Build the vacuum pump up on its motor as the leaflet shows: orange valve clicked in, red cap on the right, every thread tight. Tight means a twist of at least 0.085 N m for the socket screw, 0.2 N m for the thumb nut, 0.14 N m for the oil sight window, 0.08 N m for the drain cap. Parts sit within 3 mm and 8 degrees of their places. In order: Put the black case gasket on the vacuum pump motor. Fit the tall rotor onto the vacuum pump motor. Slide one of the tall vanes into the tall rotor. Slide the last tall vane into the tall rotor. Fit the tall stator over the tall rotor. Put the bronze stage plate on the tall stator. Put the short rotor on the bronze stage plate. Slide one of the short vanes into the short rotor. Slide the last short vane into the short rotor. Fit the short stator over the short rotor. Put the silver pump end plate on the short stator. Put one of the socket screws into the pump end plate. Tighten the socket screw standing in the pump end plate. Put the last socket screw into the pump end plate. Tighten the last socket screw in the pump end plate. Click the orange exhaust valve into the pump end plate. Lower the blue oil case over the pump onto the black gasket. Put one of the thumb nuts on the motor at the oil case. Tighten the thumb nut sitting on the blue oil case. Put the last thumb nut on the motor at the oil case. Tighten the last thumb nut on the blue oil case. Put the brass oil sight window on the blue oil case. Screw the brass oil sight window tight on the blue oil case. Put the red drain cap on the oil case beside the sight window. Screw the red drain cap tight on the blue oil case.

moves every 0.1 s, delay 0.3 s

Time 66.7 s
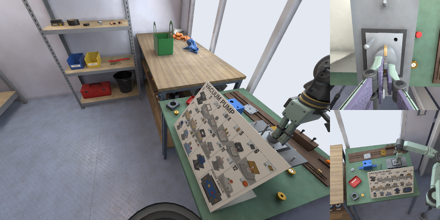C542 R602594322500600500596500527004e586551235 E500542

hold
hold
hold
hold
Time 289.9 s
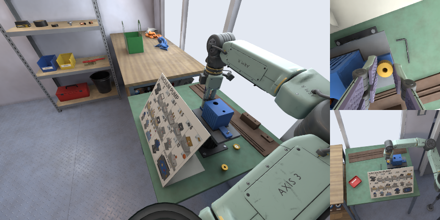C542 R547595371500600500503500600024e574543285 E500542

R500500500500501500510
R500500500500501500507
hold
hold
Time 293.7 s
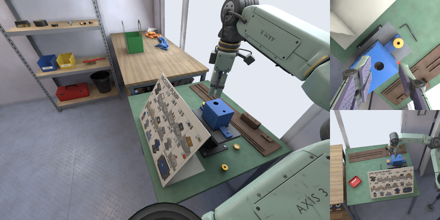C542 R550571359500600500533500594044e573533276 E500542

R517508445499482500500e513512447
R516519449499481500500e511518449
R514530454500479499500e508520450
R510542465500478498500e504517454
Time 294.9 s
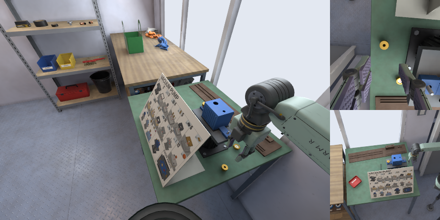C542 R564608315507600505455499589044e587558227 E500542

R496528504
R497515503
hold
hold
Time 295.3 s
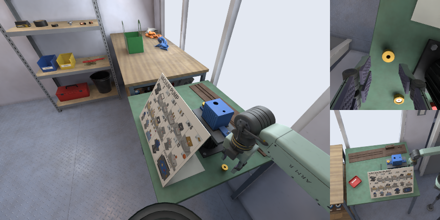C542 R564625313510599506442500582044e588567224 E500542

hold
R500500500
R500505501
R499514502
R499520502
R499520501
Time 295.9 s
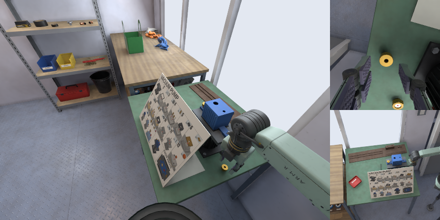C542 R563628314510599507442500582044e588569225 E500542

R499514500
hold
R500501500
hold
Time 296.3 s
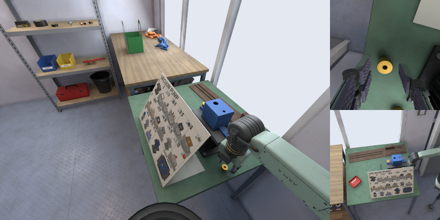C542 R563634315510599507442500582044e588572226 E500542

R501500500500500500460
R500500500500500500460
R500500500500500500460
R500500500500500500460
hold
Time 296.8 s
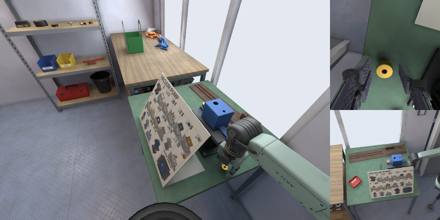C542 R563636315510599507442500582044e588573226 E500542

hold
hold
hold
hold
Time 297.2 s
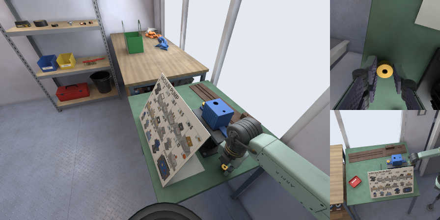C542 R563636315510599507442500582024e588573226 E500542

hold
hold
hold
R501492498e499499498
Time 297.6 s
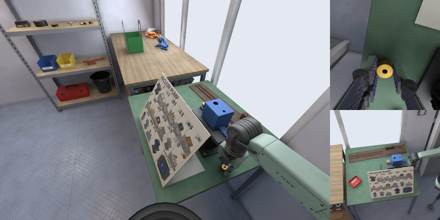C542 R563636315510599507442500582024e588573226 E500542

R502485497e499496495
R503481496
R503481496500499500500
R502482497500498500500
R502479498500495500500
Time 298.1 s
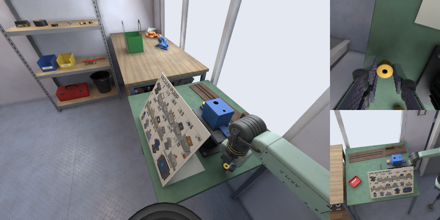C542 R563632314510599507442500582024e588572225 E500542

R501476502500488500500
R500471506500480500500
R499464510500470500500
R498458512500463500500
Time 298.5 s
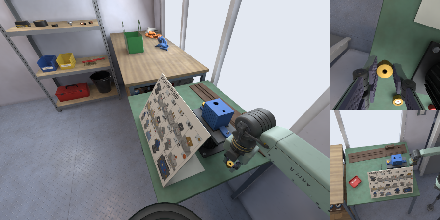C542 R564624313509599507438500579024e587568222 E500542

R498455513500460500500
R498454513500460500500
R498453514500459500500e499479516
R498453513499459500500e496469514
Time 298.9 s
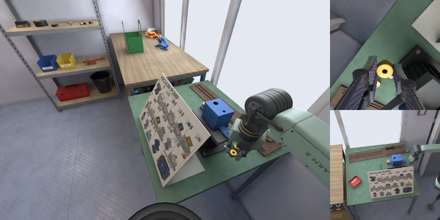C542 R564608317506599511410500544024e587564224 E500542

R499453513500459500500e494467516
R498456513500461501500e496477519
R498463512500466500500e495478518
R498471512500471500500e495481517
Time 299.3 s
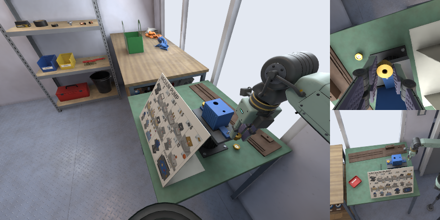C542 R563588322499599512401500486024e587556231 E500542

R498483511500480500500
R499494511500488500500
R499507510500492499500
R499516509500494499500
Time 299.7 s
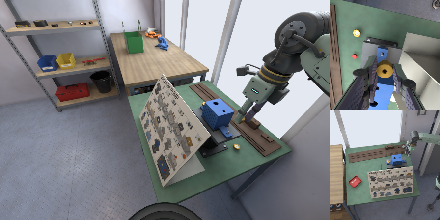C542 R562574327493599510417500444024e585546238 E500542

R499523505
R500528502
R501530500
R501527500
